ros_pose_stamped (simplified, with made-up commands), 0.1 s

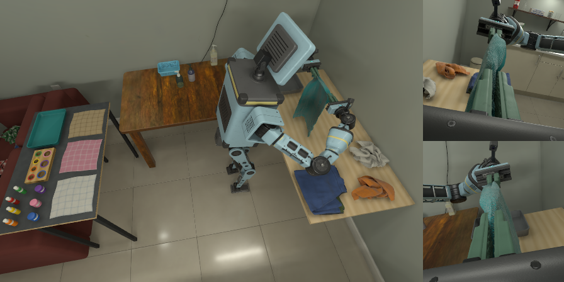R 468 -81 1228, -1 100 -4, 100 1 2, 5. L 467 111 1222, 1 -100 -4, -100 -1 0, 6. Base. Camera -337 -923 2207, 5 55 -83, 99 -15 -4
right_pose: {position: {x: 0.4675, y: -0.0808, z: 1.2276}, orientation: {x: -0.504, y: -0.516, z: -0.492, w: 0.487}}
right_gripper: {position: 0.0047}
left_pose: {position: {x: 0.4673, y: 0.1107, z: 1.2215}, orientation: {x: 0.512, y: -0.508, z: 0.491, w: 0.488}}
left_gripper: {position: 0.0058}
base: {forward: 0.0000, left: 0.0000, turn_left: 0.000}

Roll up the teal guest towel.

right_pose: {position: {x: 0.4678, y: -0.0812, z: 1.2300}, orientation: {x: -0.528, y: -0.486, z: -0.471, w: 0.513}}
right_gripper: {position: 0.0000}
left_pose: {position: {x: 0.4666, y: 0.1115, z: 1.2259}, orientation: {x: 0.536, y: -0.477, z: 0.469, w: 0.515}}
left_gripper: {position: 0.0045}
base: {forward: -0.0001, left: -0.0001, turn_left: 0.000}
